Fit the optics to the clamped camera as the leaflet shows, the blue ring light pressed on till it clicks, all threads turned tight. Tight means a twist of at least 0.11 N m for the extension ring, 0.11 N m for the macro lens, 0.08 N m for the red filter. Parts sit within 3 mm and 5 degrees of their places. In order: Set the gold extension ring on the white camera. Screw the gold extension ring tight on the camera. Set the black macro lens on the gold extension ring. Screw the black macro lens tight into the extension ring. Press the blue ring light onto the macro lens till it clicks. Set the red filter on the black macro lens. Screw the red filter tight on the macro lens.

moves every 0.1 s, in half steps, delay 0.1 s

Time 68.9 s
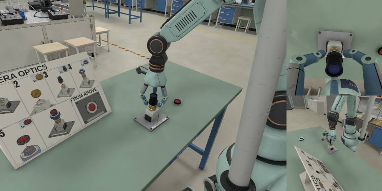C533 R517613415500600500585500553047t500468647i528516647m473516647e578493391

R502500501500390500500
R502500501502390501500
R500500500502390501500
R498500499500390500500
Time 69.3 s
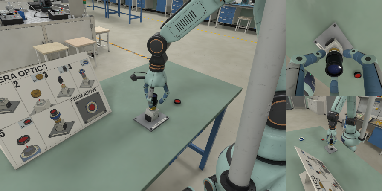C533 R517613415500600500518500598047t500468647i528516647m473516647e578493391

R500500500500390500500
R500500500500390500500
R500500500500390500500
R500500500500390500500
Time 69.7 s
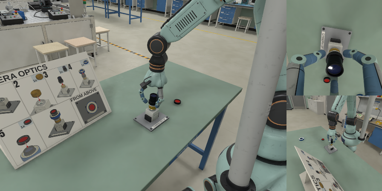C533 R517613415500600500439500579047t500468647i528516647m473516647e578493391

R500500500501390498500
R500500500503390499500
R500500500502390501500
R500498500500390500500
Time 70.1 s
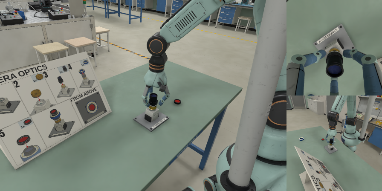C533 R517613415500600500400500508047t500468647i528516647m473516647e578493391

R500500500500390500500
R500500500500388500500
R500500500500388500500
R500500500503388499500
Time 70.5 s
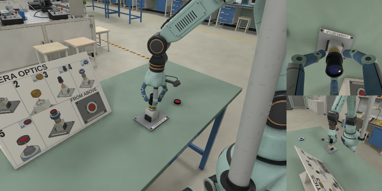C533 R517613415500600500427500432047t500468647i528516647m473516647e578493391

R500500500503390499500
R500500500500390500500
R500500500500390500500
R500500500500392500500
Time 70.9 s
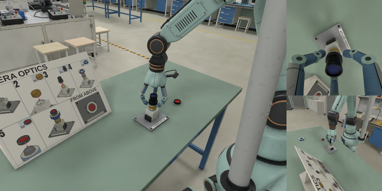C533 R517613415500600500501500400047t500468647i528516647m473516647e578493391

R500500500500392500500
R500500500502390501500
R500500500502396501500
R500500500500434500500
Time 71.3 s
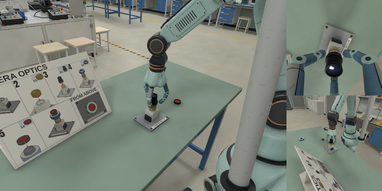C533 R517613415500600500574500433047t500468647i528516647m473516647e579493391

R500500500500478500500
hold
hold
hold
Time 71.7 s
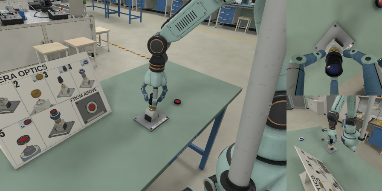C533 R517613415500600500585500448047t500468647i528516647m473516647e579493391

R500500500500502500500t500506500i496498500m504497500
R500500500500506500500
R500500500500518500500t500506500i496498500m504498500
R500500500500530500500t500501499i496498500m505498500
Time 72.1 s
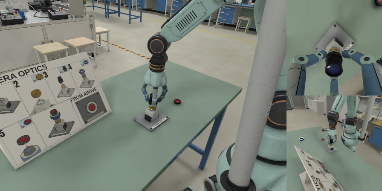C533 R517613415500600500582500443039t500473647i524514647m476513647e579493391

R502500501500554500500i496498500m505498500
R502500501500576500500i496498500m500499500
R500500500500594500500t500505499i497498499m504497498
R500502500498606499500t500509497i493496496m509493495
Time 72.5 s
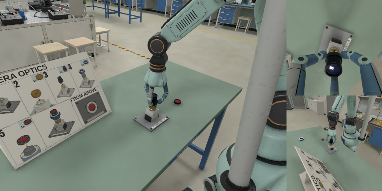C533 R517613415500600501541501409037t500473646i522512647m477514647e579493391

R500502500498608499500t500513496i487493494m515490493
R500500500500612500500
R500500500500610500500m514489493
R500500500500612500500
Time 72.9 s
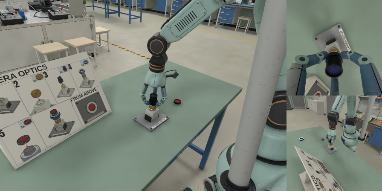C533 R517613415500600501461501408034t500475646i521512646m478514647e578493391

R500500500500610500500
R500500500499610502500
R502500501497610501500
R502500501497610501500
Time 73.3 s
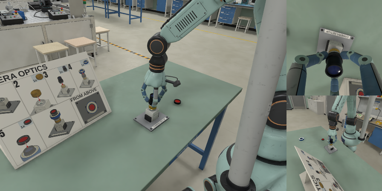C533 R517613415500600500406500467034t500476646i521512646m478514646e578493391

R500500500500610500500
R500500500500610500500
R502500501498612499500t500510496i486494494
R502500501498608499500
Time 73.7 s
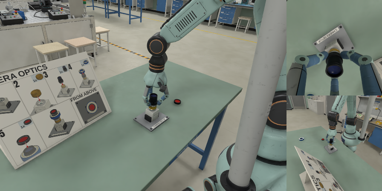C533 R517613415501600500412501547034t500476646i522513646m478514646e578493391

R502500501500610500500
R502500501500612500500
R502500501499610502500
R502500501500608500500
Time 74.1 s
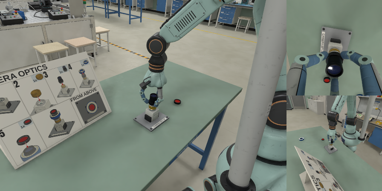C533 R516613415500600500476501597034t500475646i522513646m478514646e578493392

R503500499500608500500
R503500499500610500500
R503500499500610500500
R503500499500610500500
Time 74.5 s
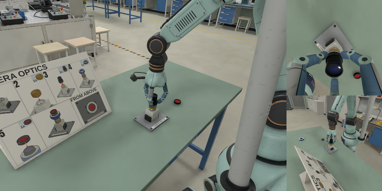C533 R517613415500600500554500584034t500475646i522512646m478514646e578493391

R503500499500610500500
R503500499498610499500
R503500499498610499500
R501500498500602500500
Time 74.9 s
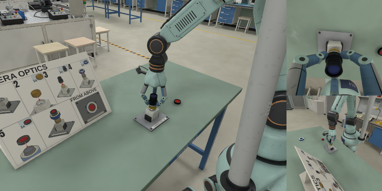C533 R517613415500600499599500516034t500475646i521512646m478513646e578493392

R501500498500564500500
R501500498500522500500
hold
hold
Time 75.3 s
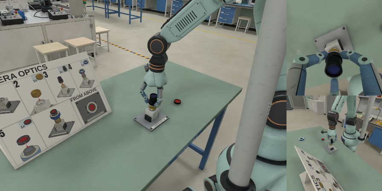C533 R517613415500600500599500487034t500475646i521512646m478513646e578493391

R501500498500496500500t500508497i490497496m510491495
R501500498500492500500t500503499i496499499m503497499
R501500498500484500500t500499500i501500500m499501500
R500500500500470500500t500497500i503501500m498502500
R500500500500446500500t500496500i504502500m496503500
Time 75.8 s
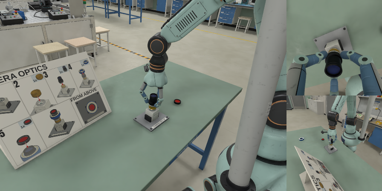C533 R517613415499600500600501496037t500473647i522513646m477513647e579493391

R500500500500424500500m497502500
R500500500500410500500i503502500
R500500500500398500500t500499500
R500500500502396501500m499500500
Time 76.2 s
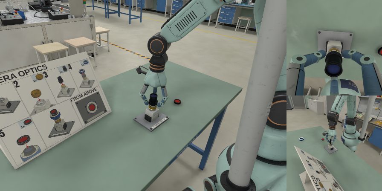C533 R517613415500600499585500553045t500469647i526515646m474516647e578493392

R500500500502396501500i501501500
R500500500500398500500
R498500499501396498500
R500500500500396500500
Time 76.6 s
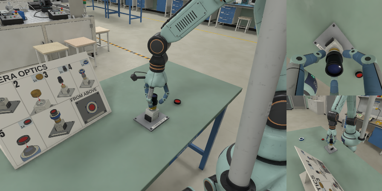C533 R517613415500600500523500597046t500469647i527516646m473516647e578493391

R500500500500396500500
R500500500500396500500
R500500500500396500500
R500500500502396501500
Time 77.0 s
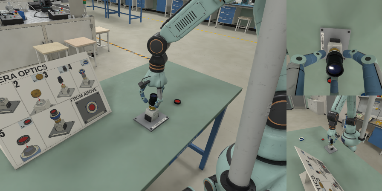C533 R517613415500600500447501585046t500469647i527516646m473516647e578493392

R500500500502396501500
R500500500500396500500
R500500500500394500500
R500500500501396498500
